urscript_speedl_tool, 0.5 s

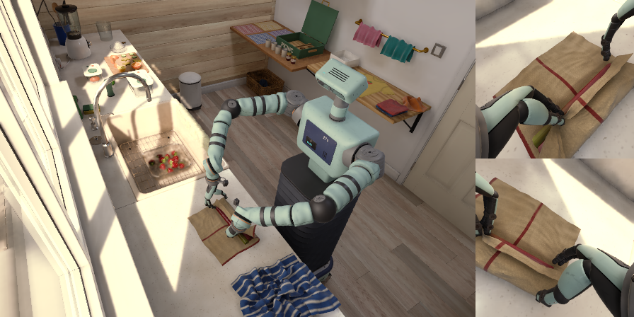R -19 1099 921, 58 81 11, -74 57 -34, 60, tips 12 8 105, 18 76 105, 4 84 105. L 62 1121 788, 38 74 55, 72 -61 33, 0, tips 12 -35 106, 18 -46 106, 3 -41 105. Base. Camera 2063, 4 67 74, 100 -6 0

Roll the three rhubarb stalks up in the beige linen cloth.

speedl(in_tool([0.000, -0.001, -0.002, 0.00, 0.00, 0.00]), a=5) # right
rq_move(95) # right
set_thumb([0.000, 0.000, 0.000]) # right
set_index([0.000, 0.000, 0.000]) # right
set_middle([0.001, -0.008, 0.000]) # right
speedl(in_tool([0.000, 0.002, 0.000, 0.00, 0.00, 0.00]), a=5) # left
rq_move(255) # left
set_thumb([0.001, -0.014, -0.006]) # left
set_index([-0.001, 0.006, -0.003]) # left
set_middle([0.002, 0.005, -0.003]) # left
set_base([0.000, 0.000, 0.000])
